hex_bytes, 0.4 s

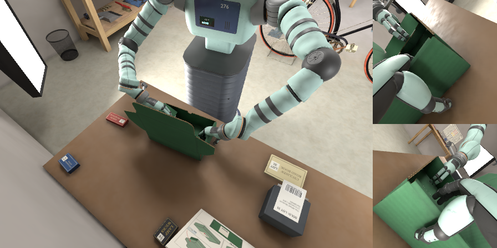R -135 705 513, 20 96 -21, 88 -27 -39, 59, tips 12 5 104, 18 78 105, 3 76 105. L 67 746 414, -9 99 -4, 89 6 -45, 36, tips 13 -15 105, 18 -63 106, 3 -64 105. Base. Camera 761, -4 83 56, 100 5 0

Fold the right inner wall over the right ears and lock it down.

7FF7C682D80080080088580A8067F48007E07F68007F2800800800800800800800830800800800800800800800800800800800800
